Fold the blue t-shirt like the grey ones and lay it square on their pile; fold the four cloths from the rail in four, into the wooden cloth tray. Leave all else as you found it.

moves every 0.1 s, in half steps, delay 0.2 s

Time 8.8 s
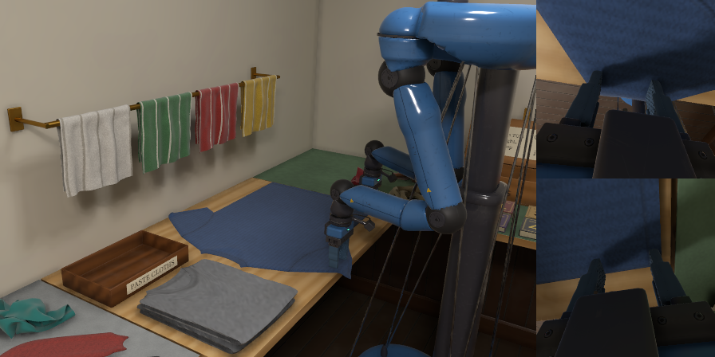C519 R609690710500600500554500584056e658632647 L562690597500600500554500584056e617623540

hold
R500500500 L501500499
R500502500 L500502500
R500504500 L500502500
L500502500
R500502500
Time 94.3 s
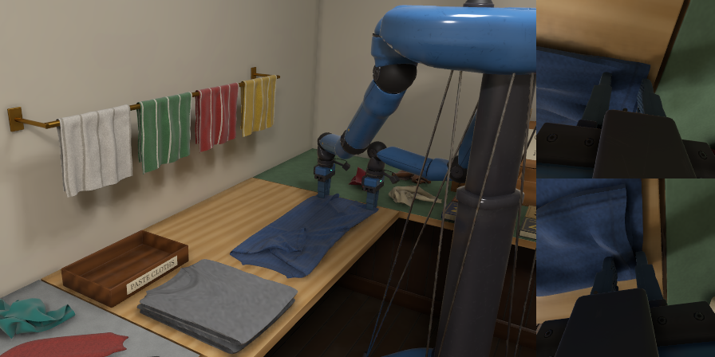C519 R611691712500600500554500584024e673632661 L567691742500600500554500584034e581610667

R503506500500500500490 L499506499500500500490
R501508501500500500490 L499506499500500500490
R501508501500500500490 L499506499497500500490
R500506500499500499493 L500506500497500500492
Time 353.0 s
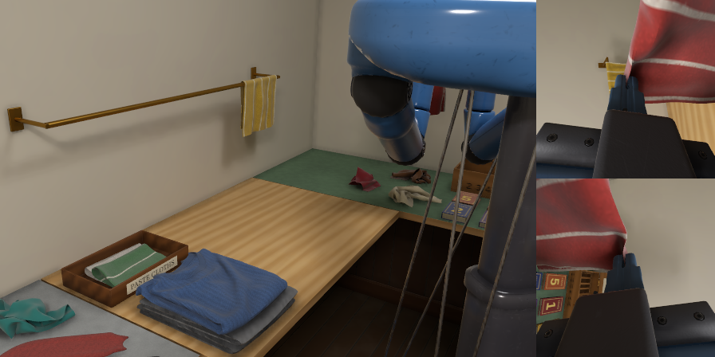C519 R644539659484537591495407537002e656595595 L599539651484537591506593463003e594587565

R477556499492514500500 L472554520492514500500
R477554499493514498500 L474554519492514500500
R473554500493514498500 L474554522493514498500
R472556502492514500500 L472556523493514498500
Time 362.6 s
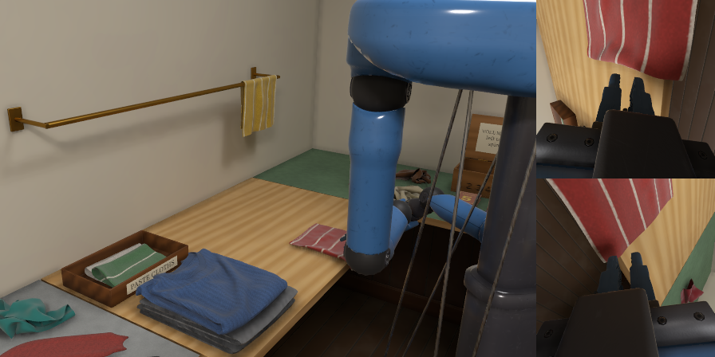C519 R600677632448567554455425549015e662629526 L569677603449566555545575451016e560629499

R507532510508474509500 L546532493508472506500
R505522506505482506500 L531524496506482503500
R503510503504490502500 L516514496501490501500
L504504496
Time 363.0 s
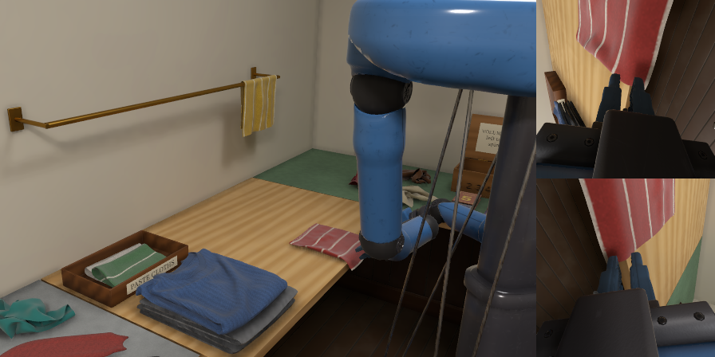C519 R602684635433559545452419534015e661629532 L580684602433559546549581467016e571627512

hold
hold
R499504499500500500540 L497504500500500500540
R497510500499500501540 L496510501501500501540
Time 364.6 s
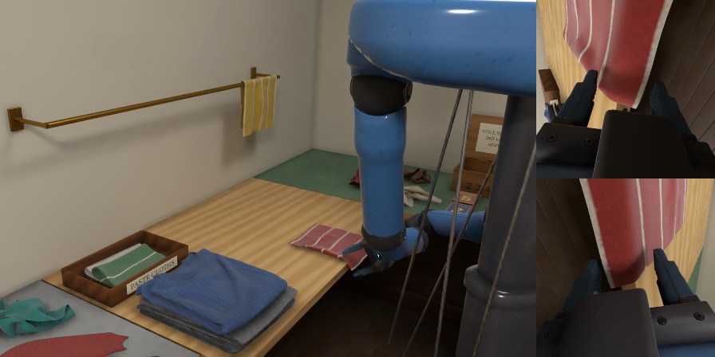C519 R594694640431557544452418531066e657627544 L572694606431557545548582469067e574625519

R496486501 L497486503
R501476499 L501476499
R504474496 L504474496
R504476496 L503474494
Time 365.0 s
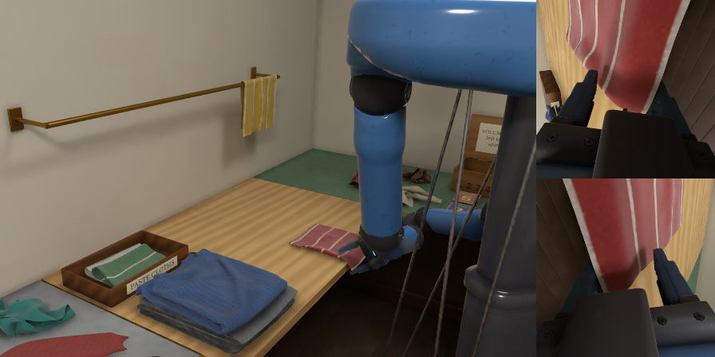C519 R592693641431558544452418531066e656626546 L570693607432557545548582469067e573626519

R506480497 L504480496
R506486497 L506488497
L504494499
hold
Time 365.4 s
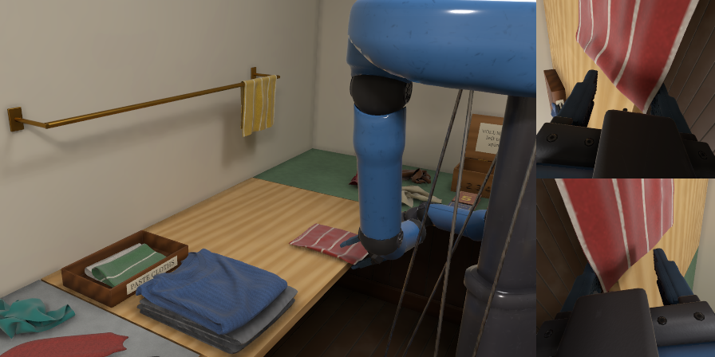C519 R593688640431558544452418531066e657627543 L571688606432557545548582469067e571626516

hold
R500498500
R500498500500500500460 L500500500500500500460
R503502497500500500460 L503502497500500500460
R506504495500500500460 L506504495500498500460
R509506495 L507506493
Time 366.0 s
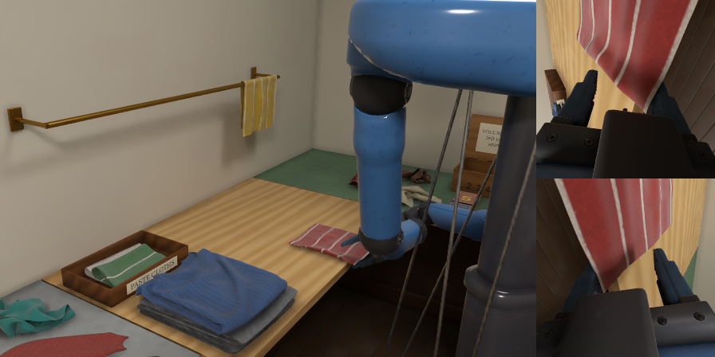C519 R594688640431558544452418531066e657627543 L571688606432557545548582469067e572626516

R507504496500502500460 L509506495
R507504496500502500463 L509506495499500501460
R509504495 L509504495500500500461
R509504495 L509504495
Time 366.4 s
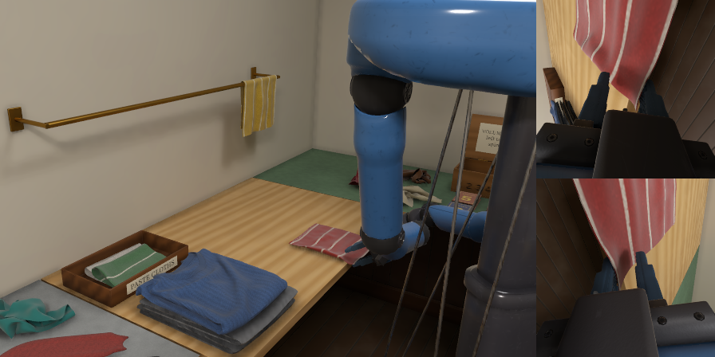C519 R595689639431558544452418532026e658628542 L573689605431557544548582469032e572626517

R507504496 L506506495
hold
R501502499 L501500499
hold
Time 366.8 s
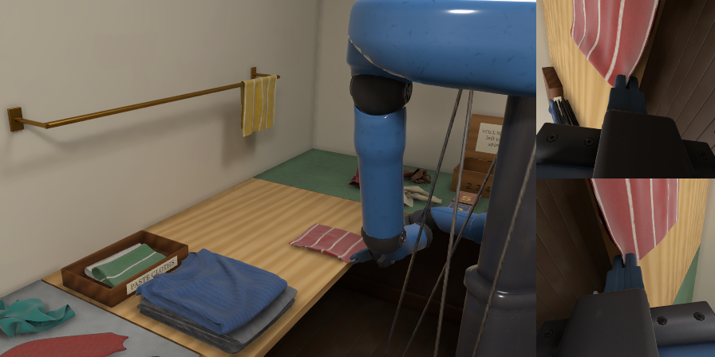C519 R597690638431557545452418532003e658628540 L575690604431557545548582469003e573626517

L500502500497500500500
hold
hold
hold
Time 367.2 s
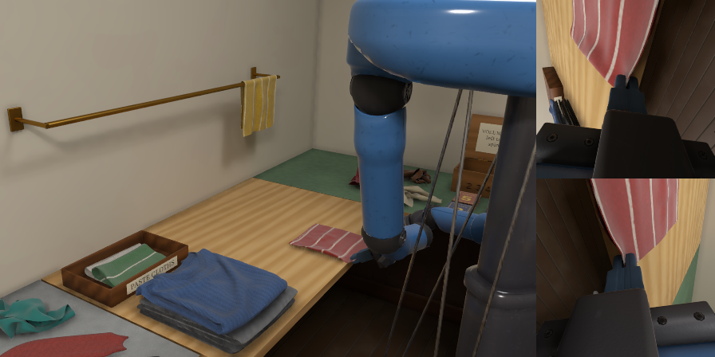C519 R597690638431557545452418531003e658628540 L575690604431557544548582469003e573626517

R496490501500500497500 L497488503500500497500
R491474505497500494500 L491472505497500494500
R484456509496500493500 L486456508496500493500
R481446512495500491500 L481446512496500493500
R480442513495500491500 L478442515495500491500
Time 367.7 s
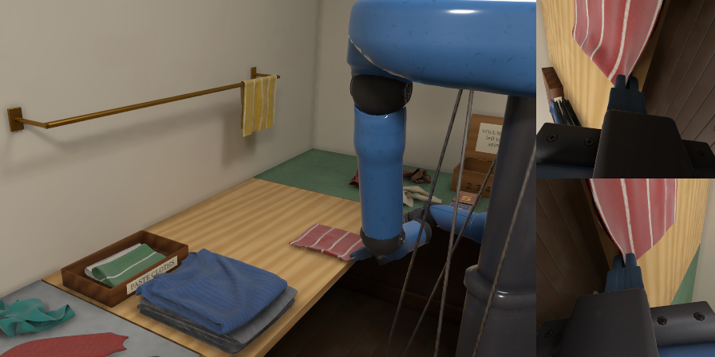C519 R596687639432559544451419532003e658628540 L574687604432559544550581468003e572626516

R477442516495500491500 L477442516495502491500
R474446519495502491500 L472446517496504493500
R472448520495504491500 L471448521495504494500
R472448523495506491500 L469448526493504493500
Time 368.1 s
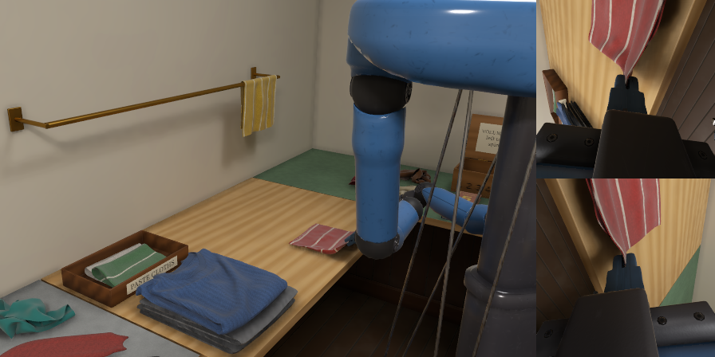C519 R592675642437565542445424535003e656627543 L569675607437565542555576464003e568627513

R472448523493506493500 L469448526495504491500
R475448520493504493500 L468448524495504491500
R480446516495504491500 L469448523495506494500
R484446512496508493500 L471446521495508494500
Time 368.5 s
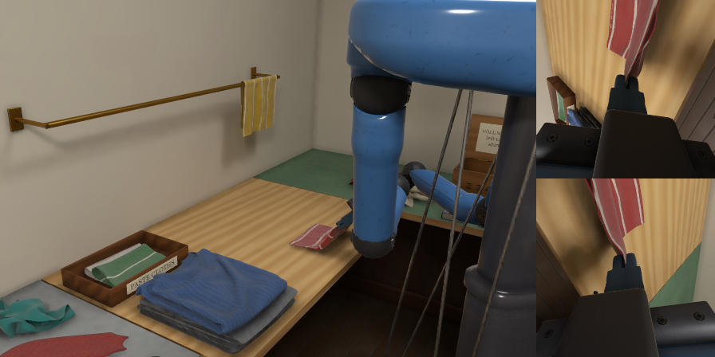C519 R586664647442571541443429541003e652625549 L563663613442571541558571459003e566627515

R487446507495512494500 L471444521496512496500
R490442504496516496500 L469442520496514496500
R491442502497516497500 L469442520497516497500
R491442502496516496500 L471442521497518497500
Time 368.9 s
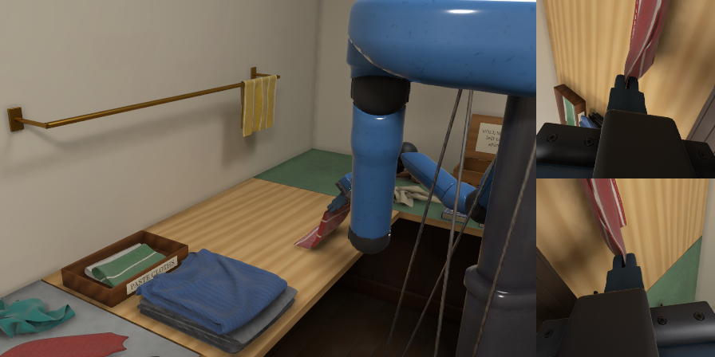C519 R582652649449575542442434547003e647622555 L556651618449575542558566453003e565627519

R493442501496518496500 L474442519497516497500
R494440500497518497500 L480442516496516496500
R499442499497518497500 L488442514497518497500
R503440497499522499500 L495440513500522500500
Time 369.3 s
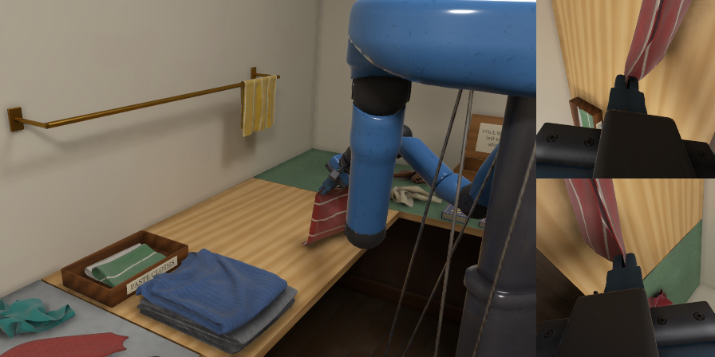C519 R580639650457578546447437556003e643620558 L550639622456577546553563444003e563625523

R509442492503526500500 L501440513503526503500
R516440488504528502500 L505440514504528502500
R523440484506528503500 L506440516504528502500
R531440480506528503500 L509440519506528503500
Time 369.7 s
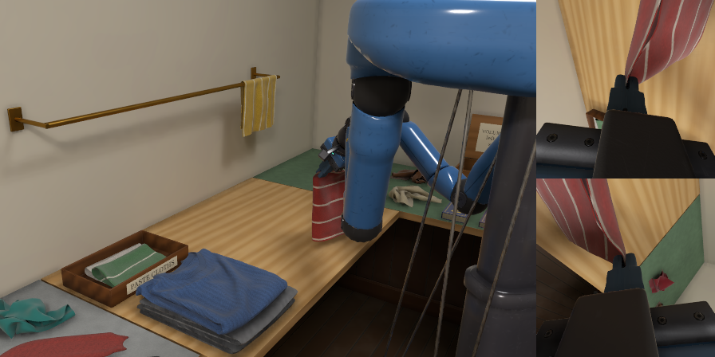C519 R581626649466578553456437565003e639618560 L548626625465578552543563435003e562624528

R535442479504528502500 L511442520506528503500
R531452480501522501500 L509452516504522502500
R522468485501516501500 L508466512503516500500
R512484492 L504482507
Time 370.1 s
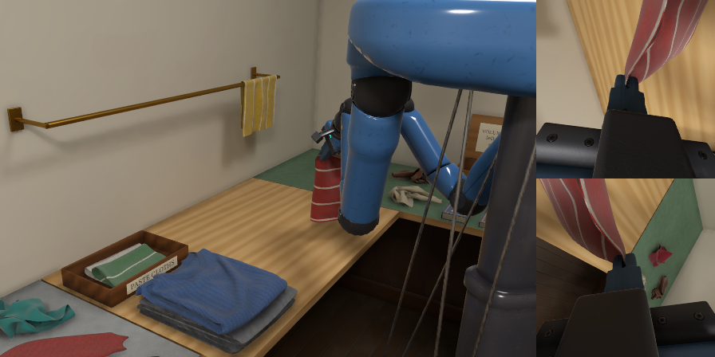C519 R587612645476575562472434570003e638619558 L550612629476575561528566430003e561621534

hold
hold
hold
B500500501
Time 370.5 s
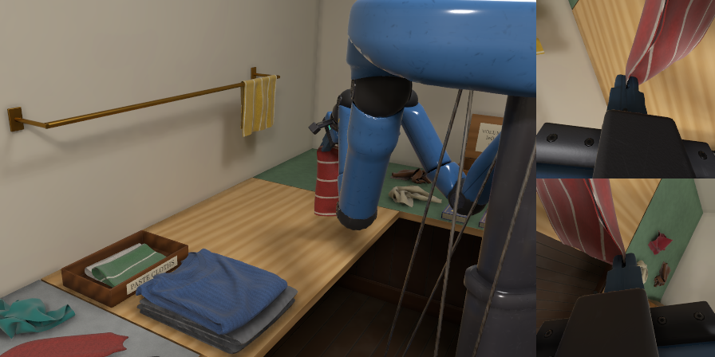C519 R590608643480575564478433571003e637618558 L551608631481574564523567429003e560620537

B502504507
B506509517
R496500501500502500500 L496500498500502500500 B511515529
B514521540
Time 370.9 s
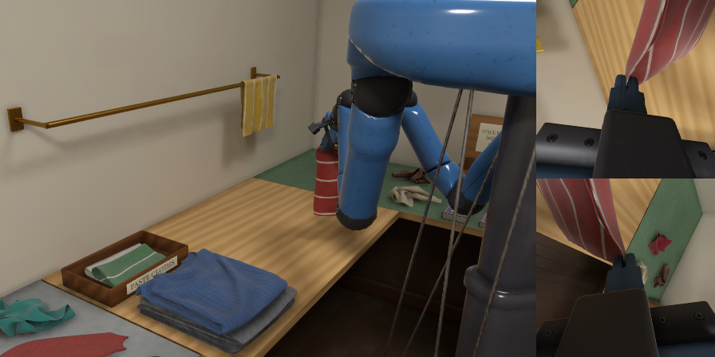C519 R589608643480574564477433571003e636618559 L550608631480574564523567429003e559620536

L489504502 B517527550
R492500500501500499500 B519531559
B521535566
B522538570
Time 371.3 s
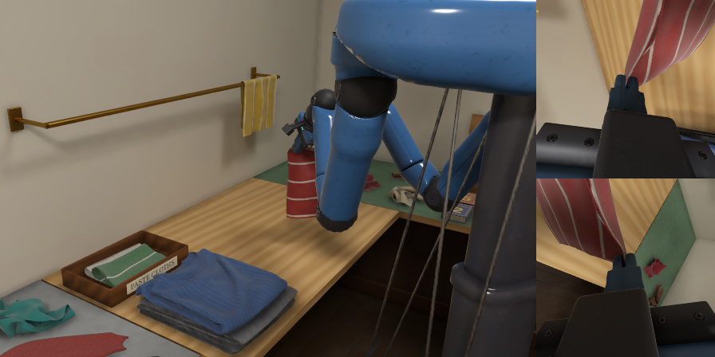C519 R561608642473575561470433568003e617618564 L524608625473574561531567432003e544620532

B524540574
B524540576
B524540576
B523539573
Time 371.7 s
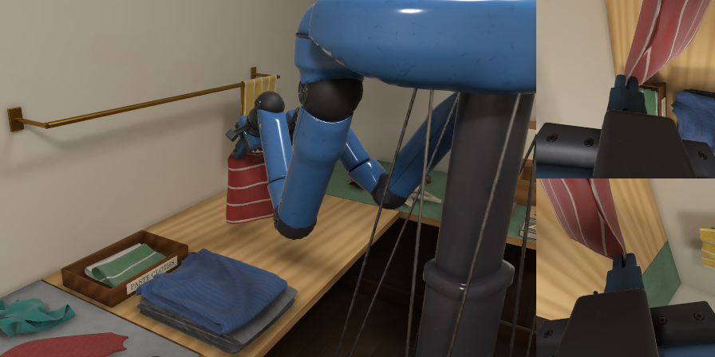C519 R511608631460574554456433560003e583618567 L478608607460574554544567440003e518620521

B522537570
B520534564
B518529557
B516524548
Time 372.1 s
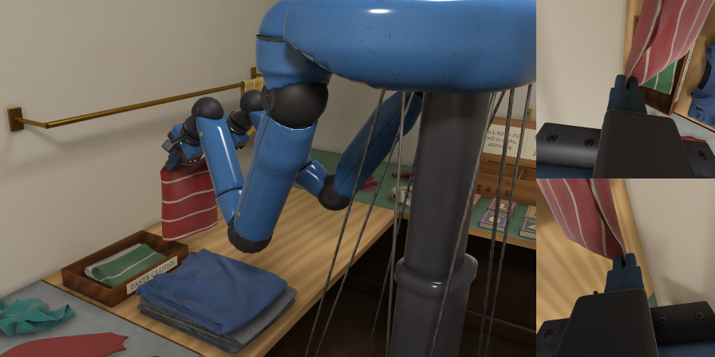C519 R462608609449574544443433548003e547618562 L435608578450575544557567452003e494620503

B513519537
B509514526
B505507514
hold
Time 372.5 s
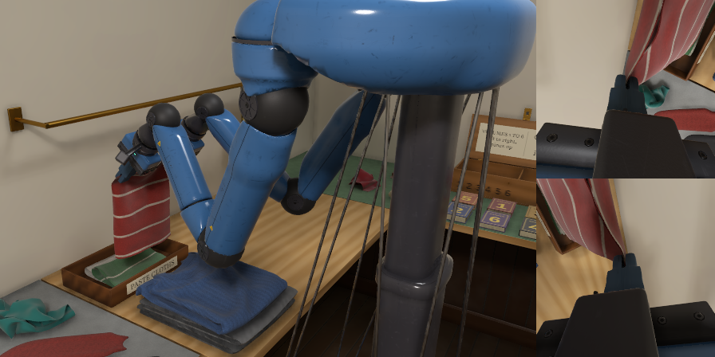C519 R433608587443574536437433539003e524618555 L411608553444574536564567461003e481620488

hold
hold
hold
hold
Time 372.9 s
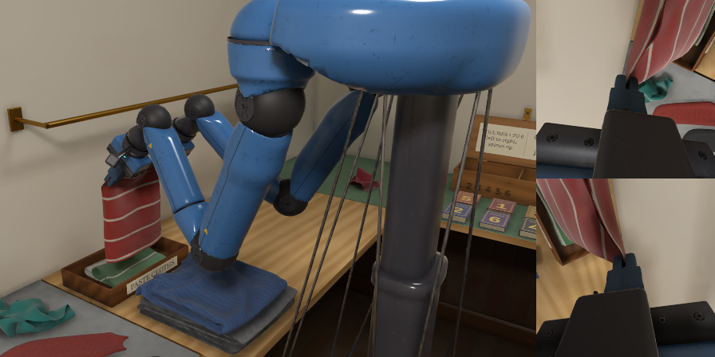C519 R429608584442574534436433537003e521618553 L408608549443574534564567463003e479620485

hold
hold
hold
hold
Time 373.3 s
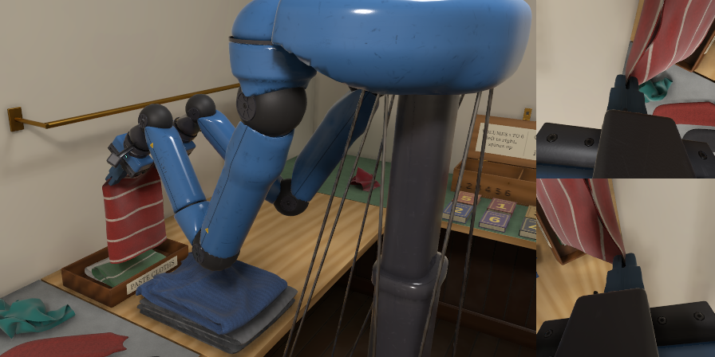C519 R429608584442574534436433537003e521618553 L408608549443574534564567463003e479620485

hold
R500506508 L500506508
R498512515499500499500 L499512517499500499500
R498520527497500497500 L499520525497500497500
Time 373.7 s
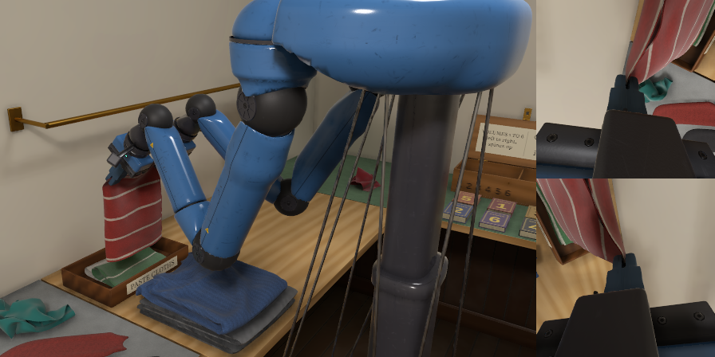C519 R429608584442574534436433537003e521618553 L409608549442574534564567463003e479620485

R497526532499498496500 L499526531499498496500
R496530531499498496500 L497530530499498496500
R496530525497498497500 L496530525497500497500
R494532517497498497500 L496532517497500497500
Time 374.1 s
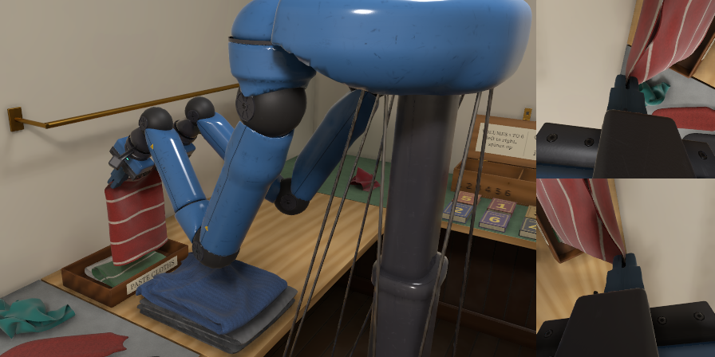C519 R429612589444576533434435538003e522619556 L408612554444576533566565462003e479619487

R493536510499500496500 L495536510499498496500
R491540505499500496500 L494540505499498496500
R493542504497498494500 L494544503499498496500
R494542505 L494544503499498496500
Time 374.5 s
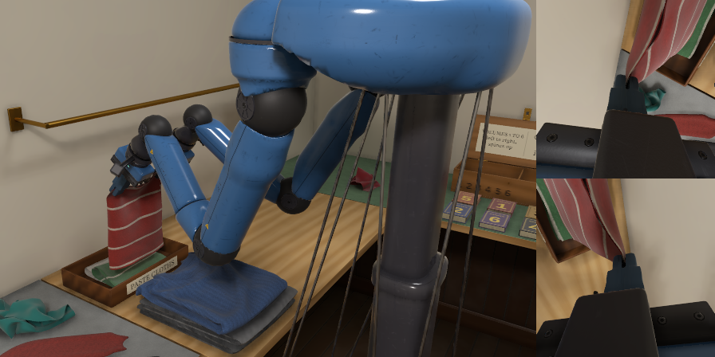C519 R427620594446578531432437539003e523619557 L407620558446578531568563461003e479619488

R493540507497498497500 L493540504497500497500
R488532508497500497500 L490530507497500497500
R483524511 L484524509
R477518513499502499500 L475518515500502497500
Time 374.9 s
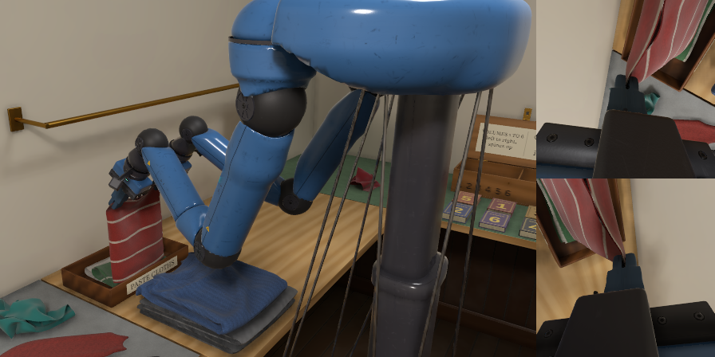C519 R425629595448580529430440539003e524619557 L405630559448580529570560461003e480620487

R472514517499502499500 L468516519500504497500
R471514519500502497500 L465514521499504499500
R469514520500502497500 L464514523
R469514520499504499500 L465514524499502499500
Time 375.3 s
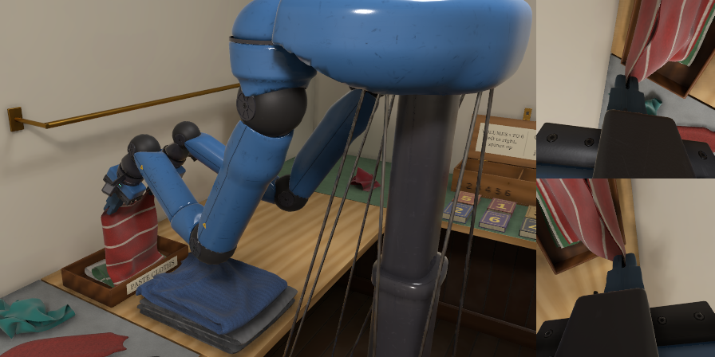C519 R420634598449581529430442541003e520617559 L400634562450581529571558460003e477618489

R471514519 L468514521499504499500
R472516517500502500500 L469514520
R474516516499504499500 L469516520501502499500
R474516516 L469518520500504497500
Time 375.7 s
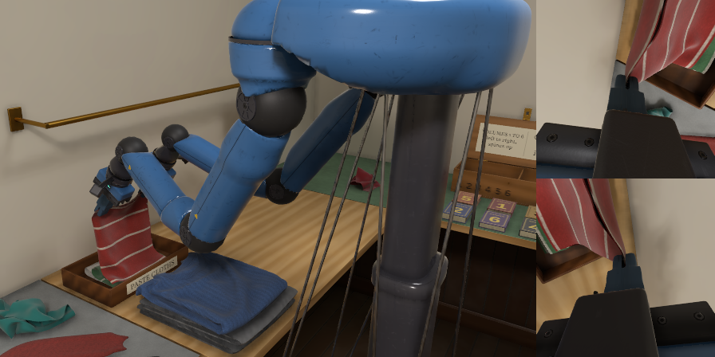C519 R413638603451582530430443542003e515613561 L392638568451582529570557457003e471614493

R474518516500502500500 L470518517
R475520517500502500500 L472520517500502500500
R475522517 L472522517
R474524516 L472522517
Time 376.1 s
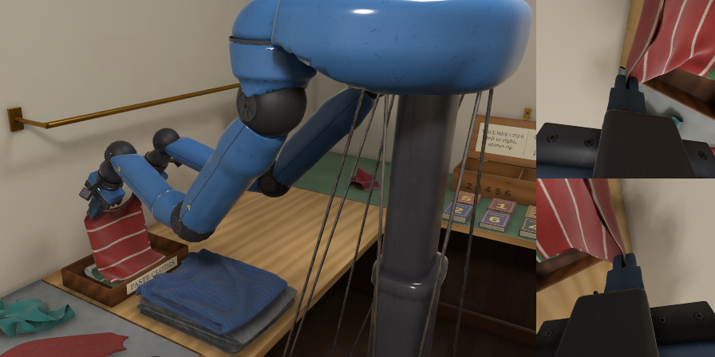C519 R407642606452583530430444544003e510609564 L385642572453583530570556456003e466609497

R475524515 L477524516
R481520512 L481522512
R487514509 L487514507
R494508505 L494506503
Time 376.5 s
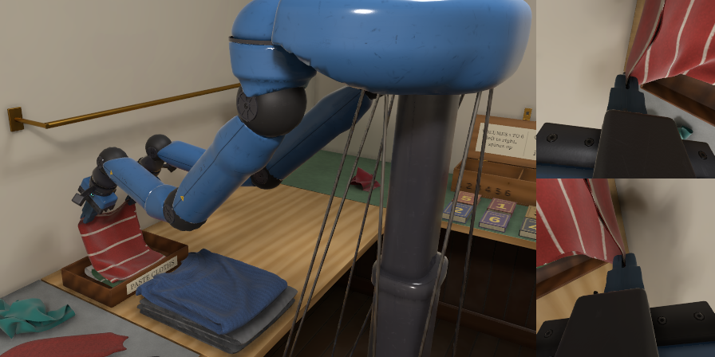C519 R402647610453583530431444545003e505605566 L379647576453583531570556455003e462604500

hold
hold
hold
hold
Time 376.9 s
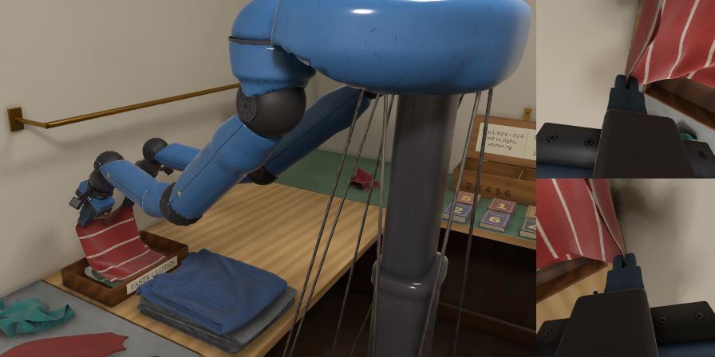C519 R400650612452583530431444545003e503603567 L377650577453583531570556455003e461603502

R501508499500500497500 L501510499499500499500
R503518497499500496500 L504520499497500497500
R506526495497500497500 L506526497497500497500
R510532493497500497500 L510532493497500497500
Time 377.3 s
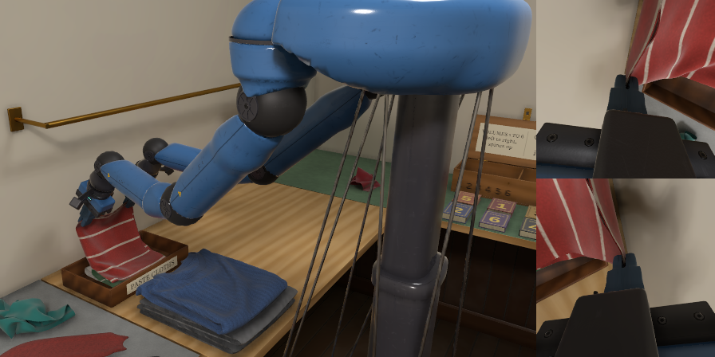C519 R400650611453583530430444545003e503602567 L378650577453583530570556455003e461603502

R514534492499500496500 L514532492499500496500
R517530489497500494500 L517530489497500494500
R522524485496500496500 L520524487496500496500
R525520485496500496500 L526522484496500496500
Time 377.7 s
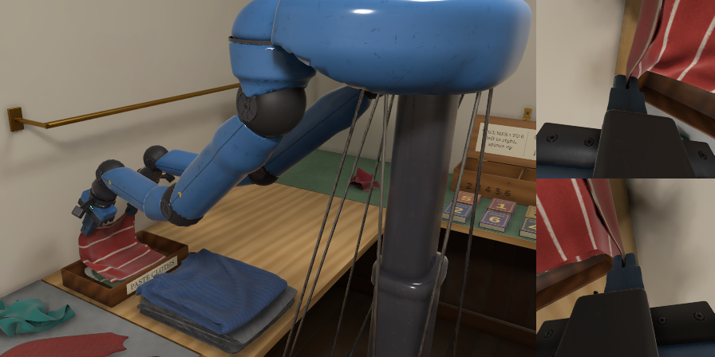C519 R402657610455585529429447546003e503603567 L380657576455585529571553454003e461603501

R528522483497500494500 L530522483497500494500
R529520481497500494500 L530520483497500494500
R530524483496500496500 L529522484496500496500
R526524484496500496500 L526524484496500496500
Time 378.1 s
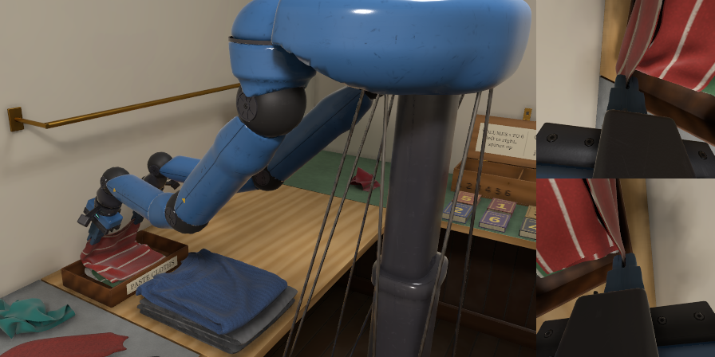C519 R407662607459587527427451547003e507607565 L385663573458587527573550453003e464607499

R525526485497500494500 L525526485497500494500
R525526485497500494500 L523526487499500496500
R525526485 L525526485497500497500
R522524485497500497500 L523526484497500497500
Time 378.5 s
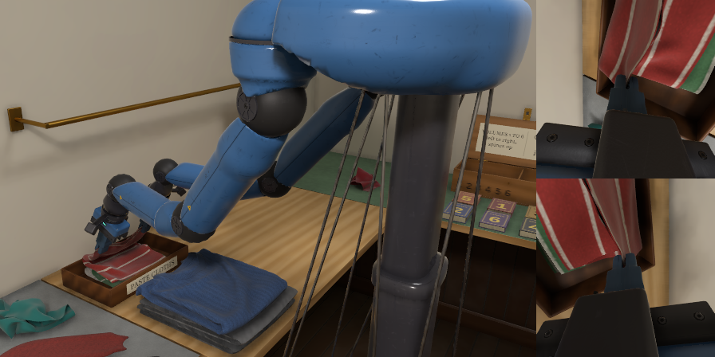C519 R413668603462589525425454548003e511610563 L391668569461589525575546452003e467610496

R522526485 L522526485
R520526487 L520526487
R517522489 L517522489
R512514492 L512516492
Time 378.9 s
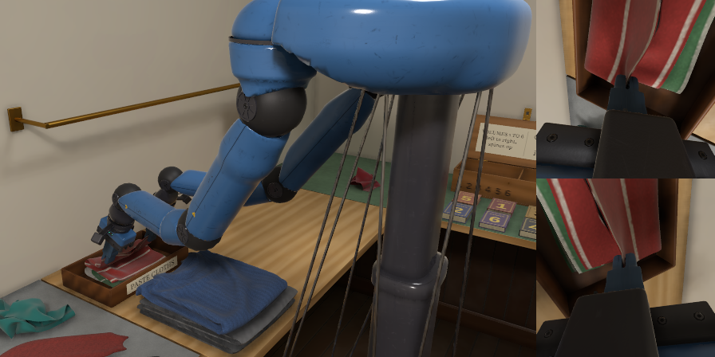C519 R418674600464590523424457549003e515613562 L396674566463590523576544451003e471613493

R506508497
hold
hold
hold
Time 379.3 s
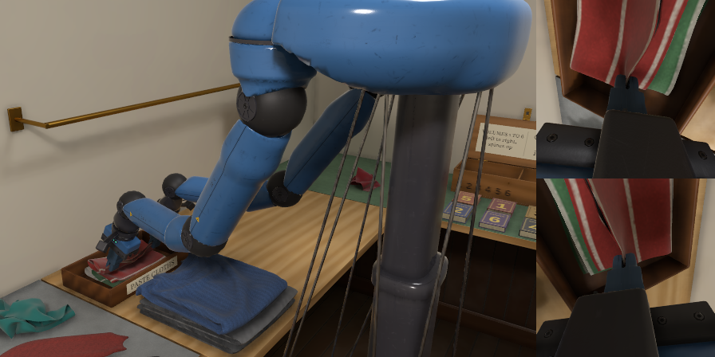C519 R421677598464590524424457549003e517615560 L398678564463590523576544451003e473615491

R503506497501500501500 L504506499
R506514495 L506514497501500501500
R507516496501500504500 L507518496
R506514497 L507516496501500501500
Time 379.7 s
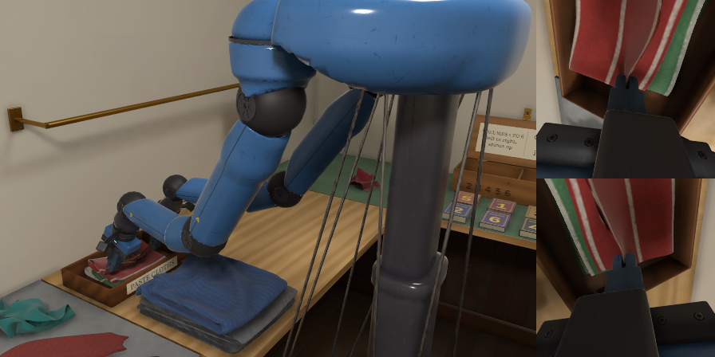C519 R421679598463590524424456549003e518616560 L399679564463590523575544451003e473615491

R503510497501500501500 L506510497
hold
R501500499
hold
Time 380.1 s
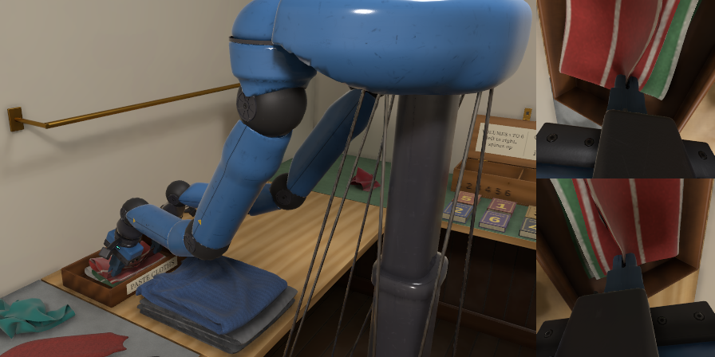C519 R422681598462589525425454548003e520617559 L400682564462589524575545452003e474617490

R500498500500500500512 L500498500500500500512
R500498500
hold
hold
hold
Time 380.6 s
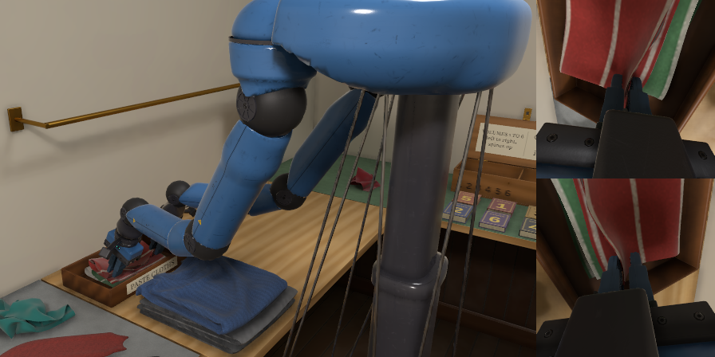C519 R422681598462589525425454548015e520617559 L400681564462589524575545452015e474617490

hold
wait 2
R507488496 L506488495
R512472492 L512472492
R519456488 L519456488
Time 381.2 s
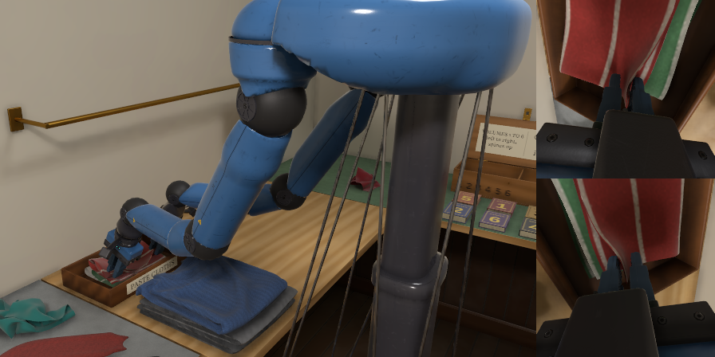C519 R422681598462589525425454548015e520617559 L400681564462589524575545452015e474617490

R525446485 L523446487
R526442487 L525440485
R524442491501500501500 L523440487501500501500
R523440495 L520440489
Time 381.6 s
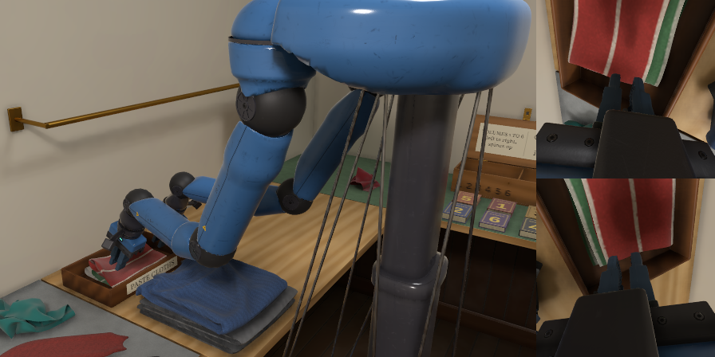C519 R426672595462589525425454548015e525620557 L404673561462589525575545452015e478620486

R524442500 L519442491501500501500
R520452501 L513452493
R514466501500502500500 L510468496
R507482502 L504482499
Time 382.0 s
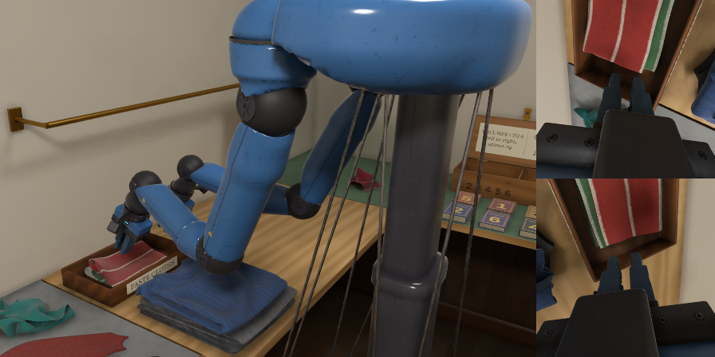C519 R431659594461588526426453548015e529622556 L408659559461588526574547452015e482622483

R501494501500500500500
hold
hold
R500500500
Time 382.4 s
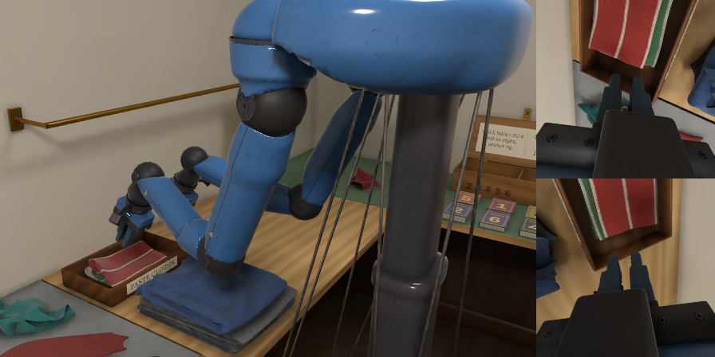C519 R433655594461588526426453548015e530622556 L410655558461588526574547452015e482622483

hold
R504490504501500501529 L506490503501500501529
R512476513503500506500 L514474512504500504500
R523458525504500507500 L523456522504500507500
